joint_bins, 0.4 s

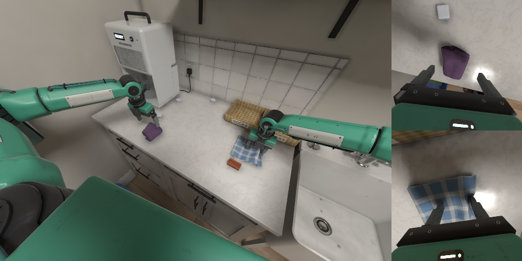R joints 92 26 -110 92 -91 69 74, 615 -98 14, 4 1 -100, -15 -99 -2, 66. L joints 102 79 -107 112 87 -78 30, 514 454 108, 11 -2 -99, -6 -100 1, 108. Torso joints 699. Base. Head 22 46. Camera 130 32 576, 64 26 -72, 37 -93 0

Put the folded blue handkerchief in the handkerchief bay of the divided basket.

127 127 128 126 129 128 127 137 128 127 128 127 128 128 128 250 128 128 128 128 128 128
